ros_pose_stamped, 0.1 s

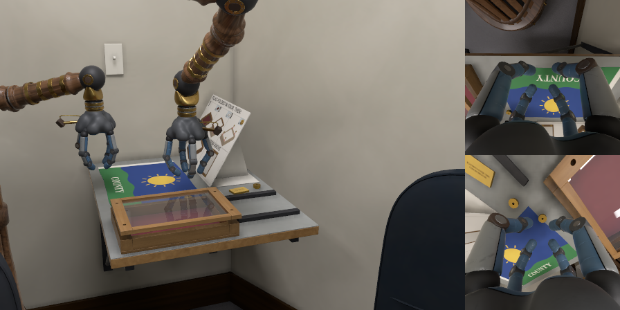R 451 -447 109, 0 0 -100, -59 80 0, 53, tips 0 -40 179, 32 0 180, 0 32 179, -33 0 179. L 429 -134 110, 0 0 -100, 14 99 0, 53, tips 0 40 179, 32 0 179, 0 -33 179, -34 0 179. Base. Camera -886 -980 587, 92 26 -29, 28 -96 1
right_pose: {position: {x: 0.4514, y: -0.4475, z: 0.1086}, orientation: {x: -0.313, y: 0.950, z: 0.001, w: 0.001}}
right_gripper: {position: 0.0529}
right_thumb: {thumb_x: 0.0000, thumb_y: -0.0404, thumb_z: 0.1791}
right_index: {index_x: 0.0317, index_y: -0.0002, index_z: 0.1796}
right_middle: {middle_x: 0.0000, middle_y: 0.0321, middle_z: 0.1792}
right_ring: {ring_x: -0.0326, ring_y: 0.0003, ring_z: 0.1792}
left_pose: {position: {x: 0.4286, y: -0.1344, z: 0.1100}, orientation: {x: 0.071, y: 0.997, z: 0.000, w: 0.000}}
left_gripper: {position: 0.0532}
left_thumb: {thumb_x: 0.0000, thumb_y: 0.0401, thumb_z: 0.1790}
left_index: {index_x: 0.0324, index_y: 0.0000, index_z: 0.1792}
left_middle: {middle_x: -0.0003, middle_y: -0.0327, middle_z: 0.1793}
left_ring: {ring_x: -0.0335, ring_y: 0.0002, ring_z: 0.1794}
base: {forward: 0.0000, left: 0.0000, turn_left: 0.000}

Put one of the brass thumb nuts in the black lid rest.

right_pose: {position: {x: 0.4516, y: -0.4471, z: 0.1027}, orientation: {x: -0.313, y: 0.950, z: 0.001, w: 0.002}}
right_gripper: {position: 0.0394}
right_thumb: {thumb_x: 0.0000, thumb_y: -0.0328, thumb_z: 0.1786}
right_index: {index_x: 0.0269, index_y: -0.0002, index_z: 0.1786}
right_middle: {middle_x: 0.0000, middle_y: 0.0271, middle_z: 0.1783}
right_ring: {ring_x: -0.0276, ring_y: 0.0003, ring_z: 0.1782}
left_pose: {position: {x: 0.4285, y: -0.1343, z: 0.1101}, orientation: {x: 0.071, y: 0.997, z: 0.000, w: 0.000}}
left_gripper: {position: 0.0399}
left_thumb: {thumb_x: 0.0000, thumb_y: 0.0321, thumb_z: 0.1780}
left_index: {index_x: 0.0262, index_y: 0.0000, index_z: 0.1772}
left_middle: {middle_x: -0.0003, middle_y: -0.0259, middle_z: 0.1774}
left_ring: {ring_x: -0.0268, ring_y: 0.0002, ring_z: 0.1775}
